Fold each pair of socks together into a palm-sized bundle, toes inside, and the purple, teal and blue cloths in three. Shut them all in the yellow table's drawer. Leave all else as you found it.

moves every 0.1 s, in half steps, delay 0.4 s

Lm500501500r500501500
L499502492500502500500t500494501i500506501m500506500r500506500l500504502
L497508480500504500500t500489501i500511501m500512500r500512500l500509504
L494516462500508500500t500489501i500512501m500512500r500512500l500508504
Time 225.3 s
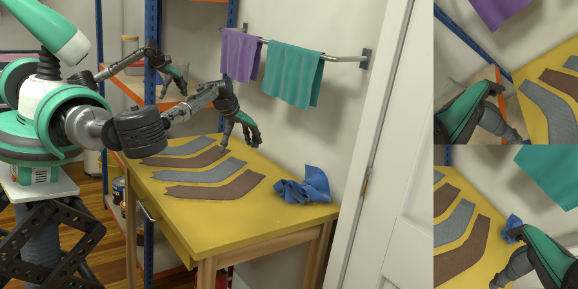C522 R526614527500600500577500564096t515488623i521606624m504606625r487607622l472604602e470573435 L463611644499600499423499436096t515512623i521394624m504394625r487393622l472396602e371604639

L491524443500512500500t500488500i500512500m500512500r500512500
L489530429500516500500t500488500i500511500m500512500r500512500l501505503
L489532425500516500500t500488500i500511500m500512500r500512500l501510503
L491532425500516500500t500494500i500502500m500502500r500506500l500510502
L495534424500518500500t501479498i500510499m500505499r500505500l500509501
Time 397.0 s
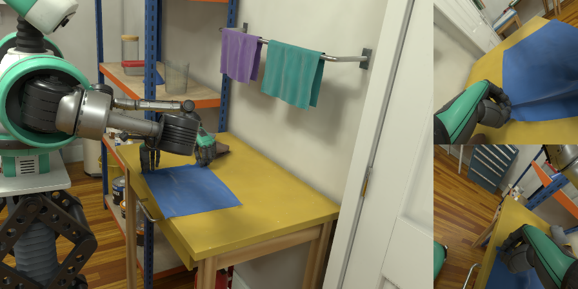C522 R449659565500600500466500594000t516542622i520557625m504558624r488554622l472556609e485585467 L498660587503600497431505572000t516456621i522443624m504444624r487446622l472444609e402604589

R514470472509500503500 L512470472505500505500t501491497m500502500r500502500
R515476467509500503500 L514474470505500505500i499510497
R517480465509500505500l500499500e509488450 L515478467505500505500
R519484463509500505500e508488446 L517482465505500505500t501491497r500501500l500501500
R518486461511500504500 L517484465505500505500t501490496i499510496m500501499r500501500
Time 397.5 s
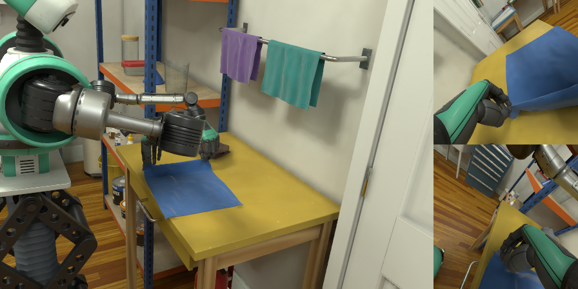C522 R452650560498600506466493594000t516542622i521557625m504558624r488554622l472556609e489582459 L500652582500600500431500573000t516456622i521443625m504446624r487447622l472446609e403601591

R518496461511500504500 L517494463507500505500l500502500
R518500461511500504500 L519498463507500505500t501489496i499511496r500501500
R518508461511500504500 L519506463507500507500m500501500
R518512461511500504500 L517512465505500507500i500511496
R517516463511500504500 L517514465505500505500
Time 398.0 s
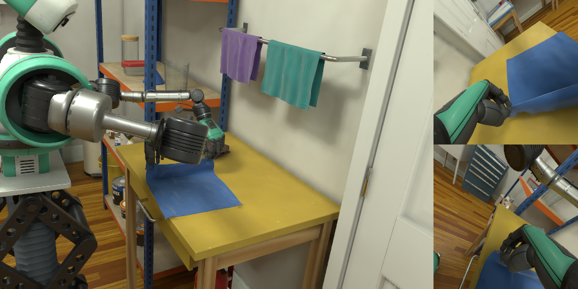C522 R456645550495599515467484593000t516542622i521557625m504558624r488553622l472555609e491580445 L504647574495600505431493572000t515456622i521443626m504448623r487449622l472447609e409598588

R517518465509500503500 L515518467507500503500
R513524468509500503500 L514522472507500503500
R512528472509500503500 L512526474505500503500
R512532474507500503500 L511530478505500503500
R513532478505500503500 L509532480503500504500
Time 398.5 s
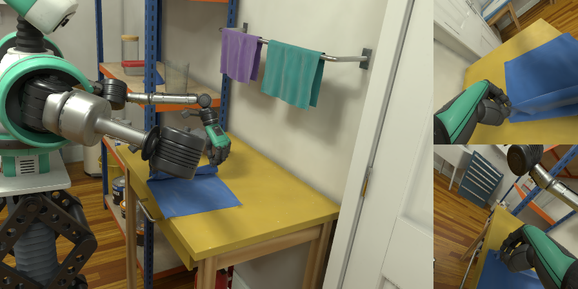C522 R460647542491597524468474591000t516542622i521557625m504558624r488553622l472555609e489581431 L508649565490599510432486572000t515455622i521443626m504448623r487450622l472449609e416596582

R507526483504500501500 L508526485502500502500
R504518489 L504518489
R501510496502500500500 L501510496
hold
hold
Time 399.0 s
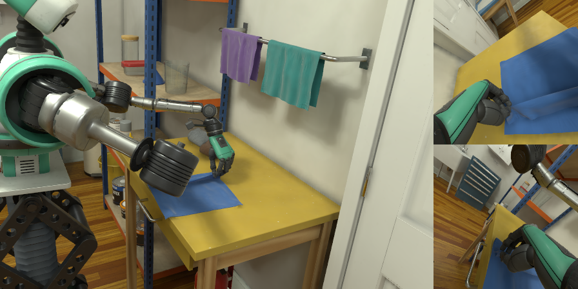C522 R464655534488594531468467589000t516542622i521557625m504558624r488553622l472555609e486586422 L511657559486598514433480571000t515455622i522443626m504448624r487450622l472449609e421596575

hold
R502498498t500507498i499493498m500499500r500501500l500502500 L500498498t501493497i499509497m500499500r500498500l500498501
R501498496t500496501i500502500m500505501r499509500l499508501 L501498496t500505500i499499499m500491501r500490501l498492501
R501498496t499483502i500512500m500512501r500517500l500516500 L501498494500500502500t500518502i500488500m500483502r500482501l499482501
R501498496t499479502i500515500m500514501r500514500l501513500 L503498493t500523502i500484499m500484501r500479500l501484500
R503498495i500513500r501510500l501510499 L503498495t500520502i500486500m500487501r500486499l501487500
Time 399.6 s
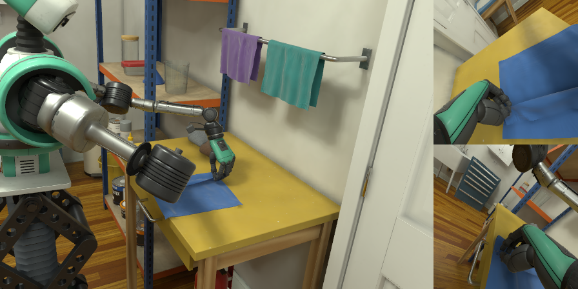C522 R464657533488594532468466588000t516542622i521557625m504558624r488553622l472555609e485588420 L512659558486598515433480571000t515455622i522443626m504448624r487450622l472449609e422597573

R503498493r500506500l501507499 L501498496t500510501l501492499
Ri500502500 L501498496t500503500
R501500496l500503500 L501498496m500499500
R501500494 L503498493
R503498493 L503498493
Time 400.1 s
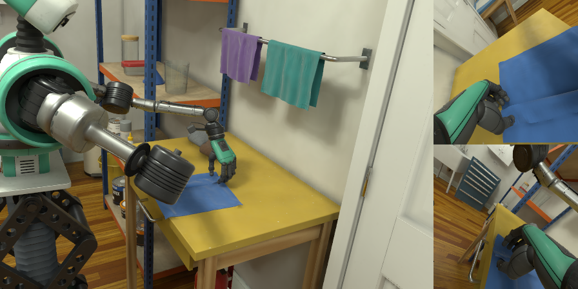C522 R465657532488594532468466588034t515523624i521571625m504572625r488570622l473571609e484588419 L513658556485598515433479571033t515477624i521429625m504429625r487428622l472429610e423596571

R503490493e501488496 L503492493
R503484493 L503482493
R503474491 L503474491
R502468490 L502468490
R508462487 L504462487
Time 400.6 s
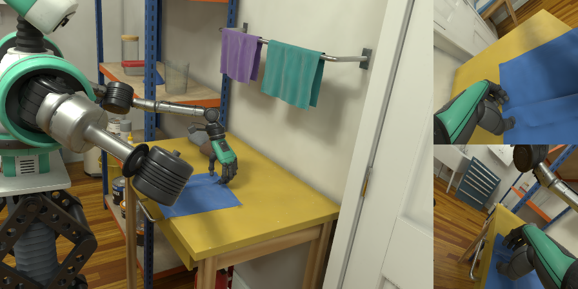C522 R466656531488594532468466588037t515521624i521572625m504573625r487573622l473575609e484588418 L513658555485598515433479571036t515478624i521428625m504428625r487427622l472426609e424596571

R508460485 L508460485
R509464480 L509462480
R509468482 L509468480
R506482489 L504482487
R501494496
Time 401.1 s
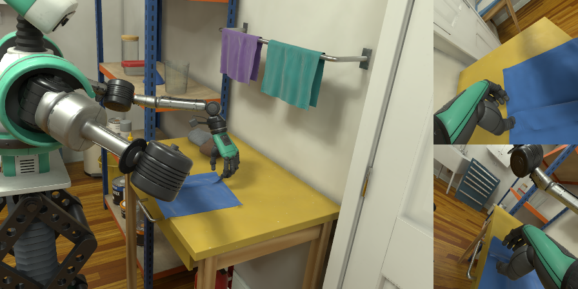C522 R467649528489594532468466588037t515521624i521572625m504573625r487573622l473575609e483584414 L514650552486598515433479571036t515478624i521428625m504428625r487427622l472426609e424594571

hold
hold
R500502512 L491504507
R500506524 L478508517
R501512544 L461512534e463520550
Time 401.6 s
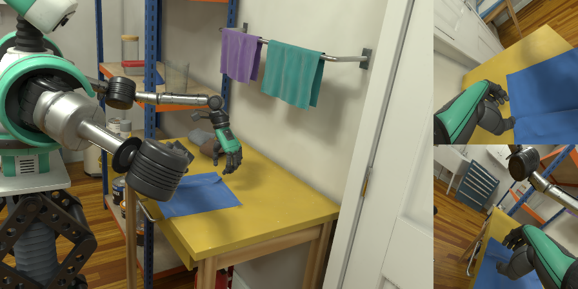C522 R468644525488594532468466588037t515521624i521572625m504573625r487573622l473575609e482581410 L516645549485598515433479571036t515478624i521428625m504428625r487427622l472426609e426591570

R501516559e523508557 L450516544
R499518561 L446520547
R500518555 L451520540
R498520541 L462522530
R501520530 L473520520
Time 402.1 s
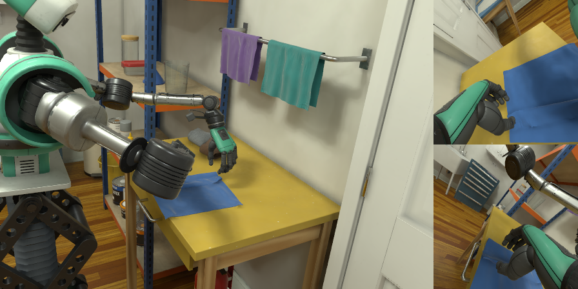C522 R469646531488594532468466588037t515521624i521572625m504573625r487573622l473575609e484582414 L510647554486598515433479571036t515478624i521428625m504428625r487427622l472426609e422594575

R501520518 L482520513
R498520512 L489520510
R497518509 L493520507
R499518506 L495520505
R501518504 L496518503
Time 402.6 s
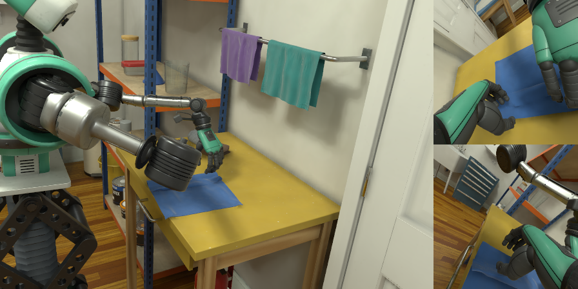C522 R469651543488594532468466588037t515521624i521572625m504573625r487573622l473575609e487586428 L500652562486598515433479571036t515478624i521428625m504428625r487427622l472426609e411599585

R498518502 L496518503
R498512502 L498514500
R500508502 L500510500
hold
hold
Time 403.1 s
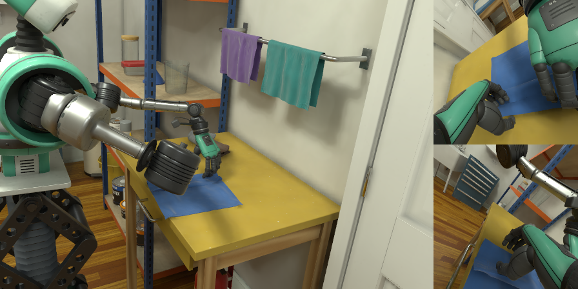C522 R468656545488594532468466588037t515521624i521572625m504573625r487573622l473575609e487589431 L498657564485598515433479571036t515478624i521428625m504428625r487427622l472426609e409601585

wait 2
R503500493 L503500493
R506502487 L506500487
R507502483 L507500483
R507500483t500500501 L507500481
R507500483t500499501 L507500481
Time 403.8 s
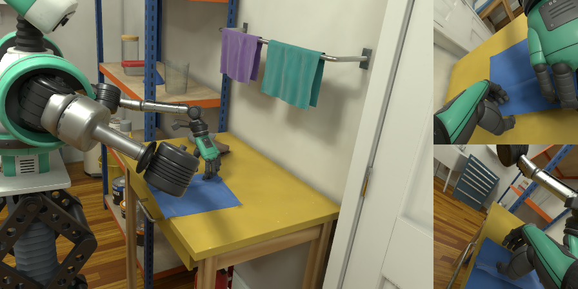C522 R468657545488594532468466588036t515521624i521572625m504573625r487573622l473575609e486591431 L498659564485598515433479571036t515478624i521428625m504428625r487427622l472426609e409602585

R506500485 L507500483
R506500485t500498500 L509498482
R508500485e500494488 L509498482
R508500485t500497500 L507500483
R506500487 L508500485
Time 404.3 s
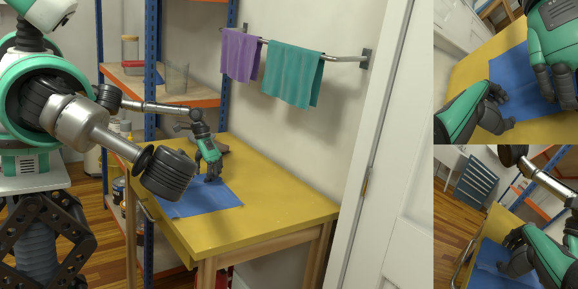C522 R470658541488594532468466588035t515523625i521572625m504573625r487573622l473575609e485591427 L500660559485598515433479571036t515478624i521428625m504428625r487427622l472426609e411602583

Rt500497500 L504498489
hold
hold
hold
Rt500497501 L500498500t500495500i500505500m500505500r500505500l500505500
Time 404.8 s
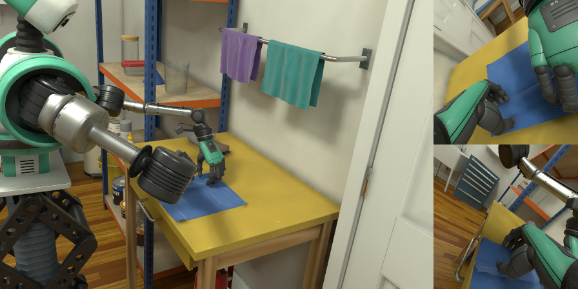C522 R472657537488594532468466588035t515522624i521572625m504573625r487573622l473575609e485591424 L503659555485598515433479571036t515478624i521428625m504428625r487427622l472426609e413602580

L500496500i500510500
R500498500498500498500 L500492500500500498500i500504500m500505500r500505500l501505500
L500490502t500496500i500504500m500505500r500505500l501505500
R500498500496500499500 L501492504497500496500i500502500m500505500r500504500
R500498502494500499500 L501492504495500497500t500497500i500503500l500503500
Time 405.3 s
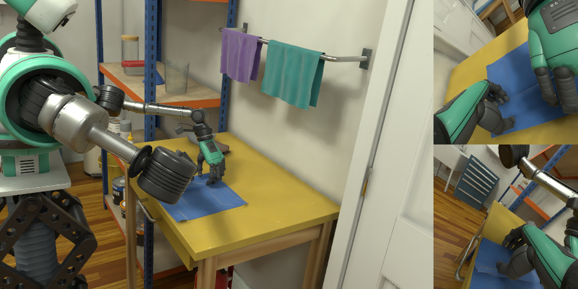C522 R472657537488594532468466588036t515521624i521572625m504573625r487573622l473575609e485591424 L503659555485598515433479571031t515476624i521430625m504430625r487430622l472428609e413602580

R498498502493500497500t500499500 L499492504495500497500t500499500i500501500m500501500
R498498502491500497500t500501499 L499494504495500495500t500493498i500503499m500502499
R498498502490498498500 L497498507493500493500t499500500i501500500m500501500
R498498502487494496500 L496500511491504493500t500494498i500503499m500502499
R496500503481488493500t500501500 L494498515486510490500t501490498i500505499m500503499
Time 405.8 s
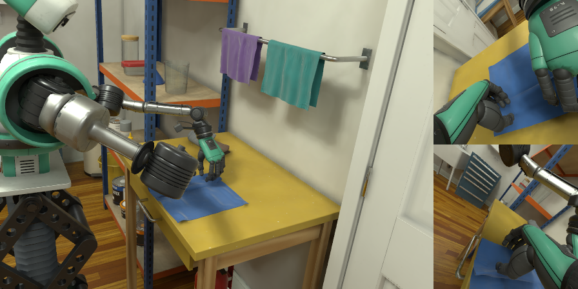C522 R472657537490595528468470590038t515519625i521572625m504573625r487573622l473575609e486588425 L503657555488598513432482571019t515471624i521437625m504437625r487436622l473434609e412602581

R499500504476484489500 L493500521484514486500t500501501i500499501m500499501
R497500505474482488500 L491504524483518484500t500501500i500499500m500500501
R497498505476482487500 L493502521484518486500t499507502i500497501m500498501
R498500502484486490500 L496504515489512492500
R498504500491492495500 L499506506493506497500
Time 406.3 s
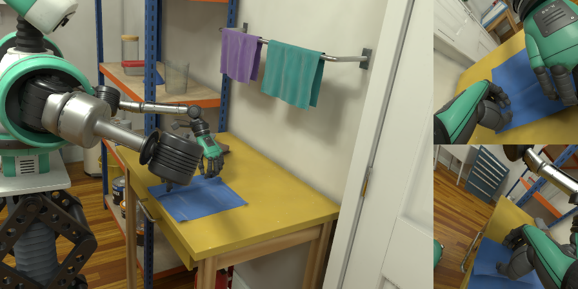C522 R472657537493599516461483591037t515521624i521572625m504573625r487573622l473575609e489584430 L502657558496600505435494575007t516463622i521441624m504439624r487436621l473434609e409604583

R498508498 L498512500
R500508500498500498500e501496510 L500516500
R500508500e501496508 L500516500
R500506502 L500512500
R498504500
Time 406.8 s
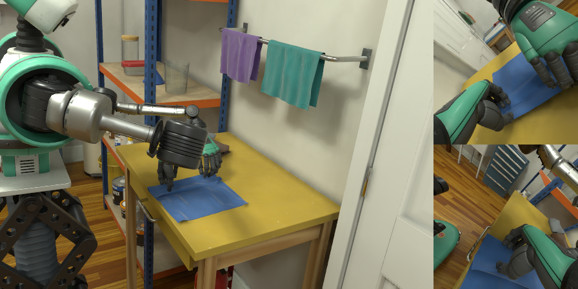C522 R471658538500600500451500587036t515521624i521572625m504573625r487573622l473575609e491580440 L501658561504600494443507582016t515469624i521438625m504438625r487436621l473434609e406606584

hold
hold
hold
R500502500502500502500 L500502500502500502500
R500504500 L500504500505500503500
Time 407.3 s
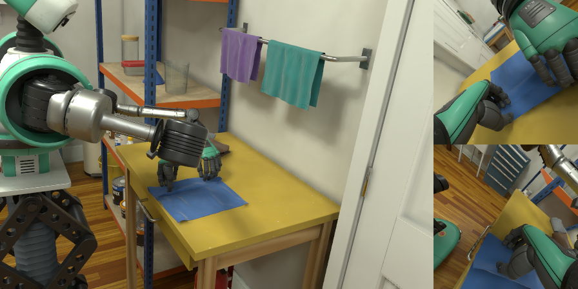C522 R471660538501600499451501587036t515521624i521572625m504573625r487573622l473575609e491580441 L501661561504600494443507582017t515469624i521438625m504437625r487436621l473434609e406607583

R500504498502500502500
Rt500499500i500502500m500502500r500502500l500502500 Lt500503500i500497500m500497500r500498500l500498500
R502504498t500498500 L502504498i500496500m500496500
R502506498t501496500i500503500m500503500r500503500l500503500 L501504496t500503500
R501506496 L503504493502500502500t500506500i500493500m500494500r500497500l500496500
R503504493t500494500i500502500m500502500r500502500l500502500 L503504493t501506500m500495500l500497500
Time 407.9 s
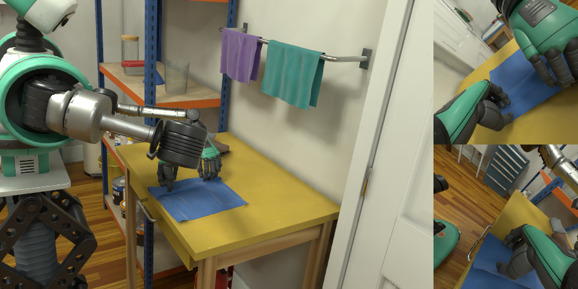C522 R471660538500600500451500587037t515521624i521572625m504573625r487573622l473575609e491580441 L501661561503600496443504582016t515469624i521438625m504438625r487436621l473434609e407606583

Rt500493501i500502500m500502500r500502500l500502500 L505502493t501509500i500491500m500492500r500495500l500495500
R503504493t500493501i500502500l500502500 L505502495t501508501i500492501m500493501
R503504493t501492501i500503500m500503500r500503500l500503500 L503502495t501510500i500491500m500491500r500495500l500495500
Rt501493500 L503502495t501510500i500492500m501492500r500495500l500495500
R501506494t501492500i500503500m500503500r500503500l500503500 L503504495t501510500i499492500m501492500r500495500l500495500
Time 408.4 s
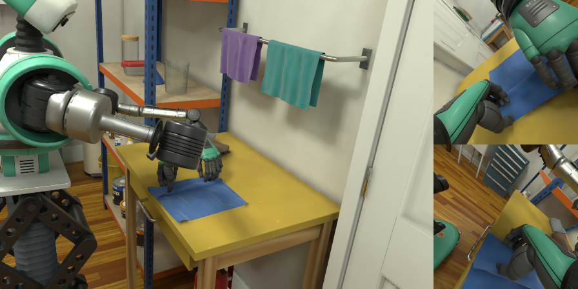C522 R472660537500600501451499587040t515520624i521575625m504576625r487576622l473578609e491580440 L502661560502600497443503582024t514473624i521434625m504433625r487433622l473431609e407606583

R503506493t501493500 L505502495502500502500t500510500i499492500m500493500r500495500l500495500
Rt501492500i500503500m500503500r500503500l500503500 L503502495t500510500m500494500r500496500l500496500
R503504493i500503500r500503500l500503500 L503502495t500511500i500493500m500493500r500494500l500494500
Rt501493500i500504500m500503500r500504500l500503500 L503502495t500501500m500495500
R501504494t501494500m500503500r500503500l500503500 L505502493i501494500m500494500r500494500l500495500
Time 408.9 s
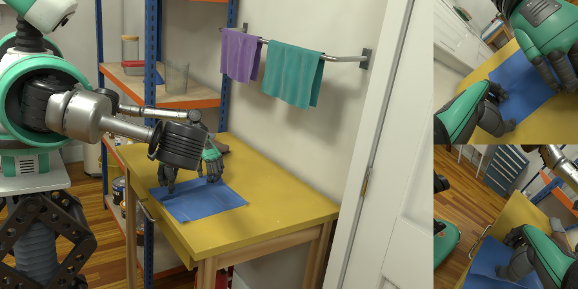C522 R472660536500600501451500587051t515513624i521579625m504579626r487580622l472582609e491580439 L503661559502600497443503582047t516483624i521421625m505421625r487425622l472423609e408606582

R501504494t500494499i500503500m501503500r500503500 L505502493i501497500l500497500
Rt500494499i500504500m501504500r500504500l501500500 L505502495t499501501i501496500m499494501r500495500l500495500
R503504495i500503500l501501500 L503502495m499496501
R503504495t501496500i500503500m500504500r500504500l500504499 L503502493t499504500i500496500m499496501r500496500l500496499
R503504495i500502500 L505502493t500504500m499496500r500497500
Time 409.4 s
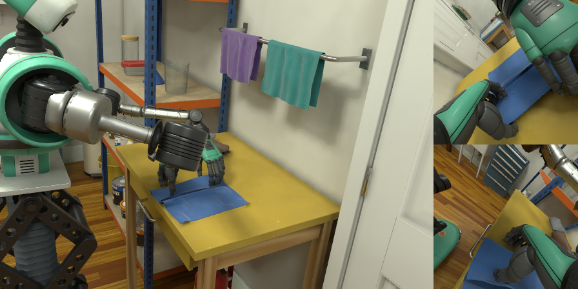C522 R473660535500600500451500587063t515506624i521584625m503583625r487584622l472586609e490580438 L504662558501600498443502582064t516492624i520413625m505413624r487418622l472416609e410606581

R501502494t501497500i500503500m500503500r500503500l500503499 L505502495t500506499i500499500m499494500r500495500l500496499
R503502493t501498500l500502499 L505502495t500504500
Rt502497500i500503500m500503500r500503500l500503499 L503502493t500504500i500500501m500495500r500496500l500494498
R501502496l500502500 L503502493t500503500i500498500m500495500r500496500l500496498
R501502496t502499501i500502500 L503502495i500498500
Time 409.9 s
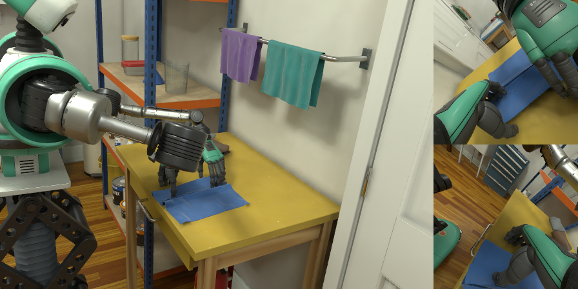C522 R473660534500600500451500587073t515501624i521588625m504588625r487589622l473590609e490581437 L505662556501600498443502582071t515495624i521408625m504409625r487412622l473411609e411605580

Rl500501500
Rt501501501l500501500 Lm500498501
Lm500499501
R500504498t501501500 Ll499497499
Li500501500m499500500e503492506
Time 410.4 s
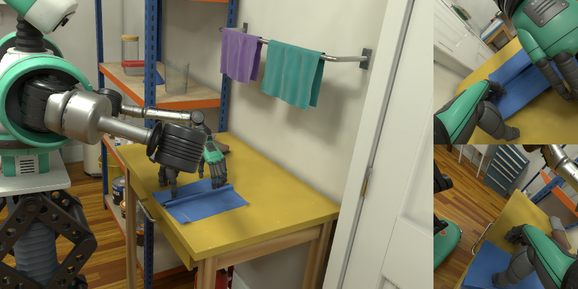C522 R474660533500600500451500587078t515499624i521592625m504592625r487593622l473593608e490580436 L506662555501600498443502582081t515500624i521405625m504403625r487406622l473406608e411605579

Rt501501500 Lm499501500e504484512
Rt502502500 L500502500e504478516
Lm500501500e505476517
Lm500502501e507474517
R500502500t501505500i500494500m500495500r500496500l500494501 L500500502t500493500i500507500m500505500r501505500l500505502
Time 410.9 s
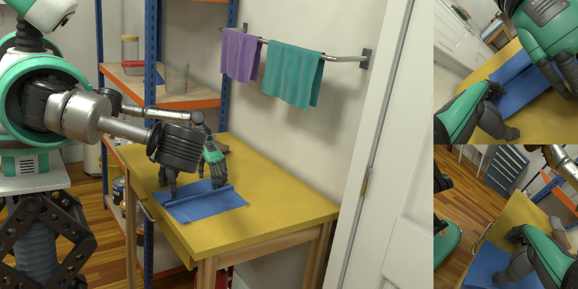C522 R474660533500600500451500587078t515500625i521592625m504592625r487593622l473593608e490580436 L506662555501600498443502582081t515501624i521405625m504403625r487405622l472405607e412605579

R500498500t500511500i500489500m500489500r500490500l500489501 L500496502t500488500i500512500m500511500r501511500l500510502
R500492500t500513500i500488500m500488500r500489500l500488501 L500492500502498502500t500487500i500513500m500512500r500512500l500511502
R500484500t500513500i500488500m500488500r500489500 L500484500502494502500t500488500i500513500m500512500r500512500l500511500
R500478500t500511500i500488500m500488500r500488500l499492499 L500478500500492500500t500489500i500512500m500512500r500512500l500512500e494488517
R500476498t500510500i500488500m500488500r500488500l499490500 L498478502500490500500t500490500i500512500m500512500r500512500l500512500
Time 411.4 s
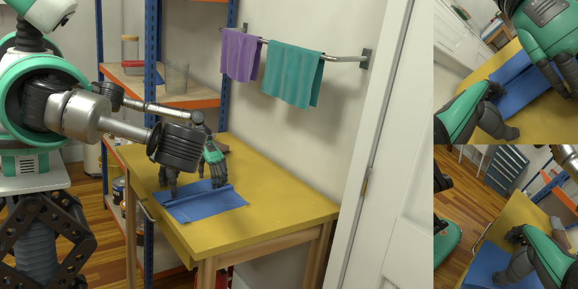C522 R474660533500600500451500587073t515501624i521589625m504590625r487591622l473588609e490580436 L506661555501600498443502582075t515498624i521409625m504406625r487407622l472407608e412599583

R500478498t500510500i500489500m500488500r500487499l500490500 L498480500500490500500t500491500i500505500m500512500r500507500l500506500
R502480498t500510500i500495500m500494500r500494499l500495500 L498480502500488500500t500498500i500504500m500505500r500505500l500504500
R503484495t501500500i500499500m500499500r500495500l500496500 L496484503498486500500t500498500i500502500m500505500r500503500
R505486495t500504499i500496499m500498499 L493486507500486500500t500501500i500501500m500501500
R507486495t500501500i500498500m500499500e501488494 L487486508500482500500t501494499i500503500m500502500
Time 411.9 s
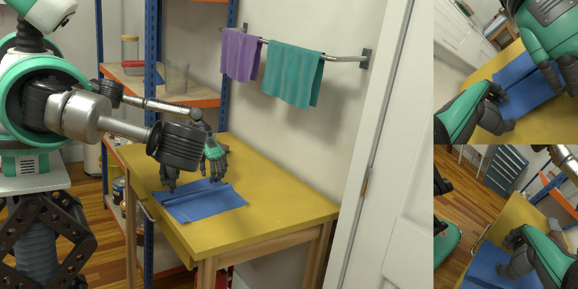C522 R474656533500600501451499587036t515519624i521570625m504570626r487572622l472572609e491579435 L506657555501600499438501579037t515480624i521429625m504425625r488427622l472427609e411597586

R513486492t500504500e501488492 L482486513500478500500t500499500i500499500
R519486489t500503500 L474486518500476500500t500494499i500503499m500502499
R522488487500502500500t500505499i500497499m500498499 L467486521500472500500t500500501i500499500m500501500
R526488486t500501500i500499500m500499500 L461486522500470500500t500497500i500502500m500501500
R528488486500502500500t500503499i500498499m500498499 L457488525500468500500t501492498i500505499m500502499
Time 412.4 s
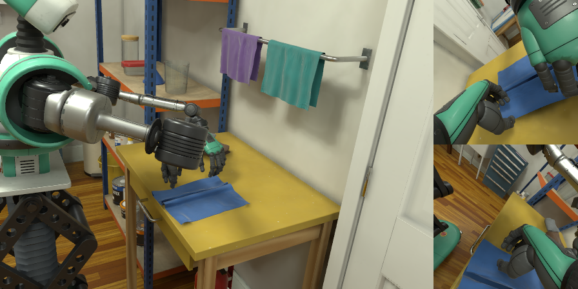C522 R475651532500600501451499587024t515526624i521564625m504565625r487565622l472567609e491577433 L504653557501600499428501569029t515475624i521432625m504431625r488431622l472429609e407596591

R530490485498502500500t500508498i500496499m500498499 L457490525500466502500t500501500i500499500m500499500
R532492487t500500501i500501500m500501500 L455490523500464502500
R533492489500504498500 L457490521500464502500i500496501
R531492491 L456492519498464500500
R531492493500502500500 L459494512498464500500
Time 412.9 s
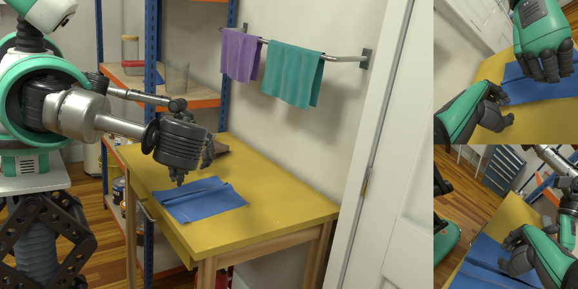C522 R481649529500600501452499588019t515529624i521563625m504564625r487565622l472567609e490575429 L496650562501600500414501550023t515472624i521434625m504433625r488431622l472429609e395595599

R530496496498502500500 L463494508500464502500
R525496502 L468496503500466502500e477496508
R523498507500502500500 L473498498500468500500
R520498509500502500500 L478500491500468500500
R518500511500502500500e505494517 L480500485500468502500
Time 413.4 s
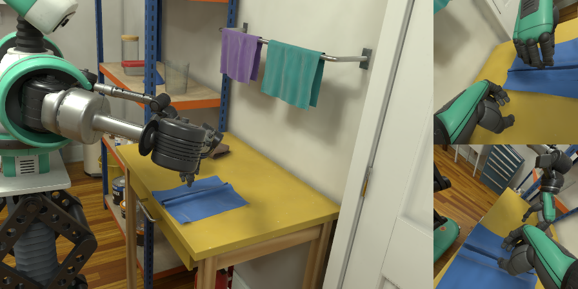C522 R490646526500600500454500589020t515529625i521564625m504564625r487565622l472567609e490575427 L483648567501600500401501517028t515474624i521431625m504431625r488431622l472429609e382594605

R518500513e505494519 L481500483500470502500
R520500515500502500500e503502518 L483500482500470500500
R521500517 L483500480500468500500
R521500519 L483498478500468500500
R519502519500502498500 L482500476500470500500
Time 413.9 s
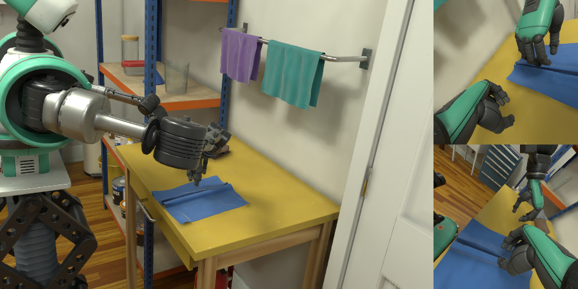C522 R495646528500600500455500589020t515529625i521564625m504564625r487565622l472567609e490575430 L477647566500600500401500490028t515474624i521431625m504431625r488431622l472429609e378595605

R519500521 L484502474500470500500
R520500523 L486502474500470500500
R520500523500502500500 L486502472500470500500
R519502521 L488500472500470500500
R519502521 L488502472500470502500e533514479
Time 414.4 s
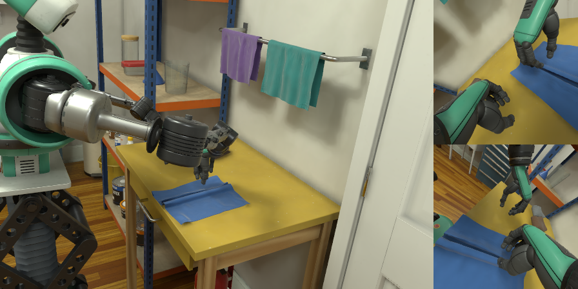C522 R501646533500600500457500590020t515529625i521564625m504564625r487565622l472567609e491576435 L472647560501600500408501460028t515474624i521431625m504431625r488431622l472429609e380600602

R518500524502502500500 L488502472500470502500e535508478
R516500524 L490502471500468500500e535514475
R516502524500502500500 L492502473500468500500
R514504524 L492502473500470500500
R513500522500502500500 L494500473500470500500
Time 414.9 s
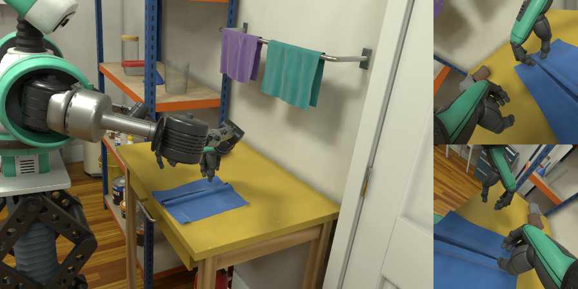C522 R506647539500600500458500591020t515529625i521564625m504564625r487565622l472567609e491578442 L469648553500600500423500436028t515474624i521431625m504431625r488431622l472429609e386605597

R512502523 L494502475500470500500
R510502525500502498500 L497504470498468500500e547490477
R506504527500502498500 L501506467498466500500e579436498
R505508532502504500500 L503508467500464502500e595408500
R501512536 L503512467502462502500e588414483
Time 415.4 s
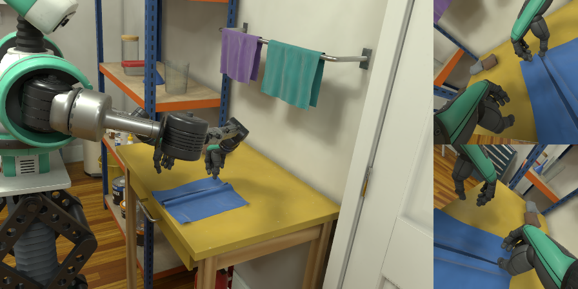C522 R510647544499600500459500591020t515529625i521564625m504564625r487565622l472567609e491579450 L467648547501600500441501419028t515474624i521431625m504431625r488431622l472429609e394610589

R500514538502502500500 L505514465502462502500e574436467
R497514537502502500500 L505516467500464500500e558456459
R497516533 L503518469500468500500e542476459
R498516527502502500500 L505516477500474500500e529490463
R498518516 L504516485500482500500e516500473
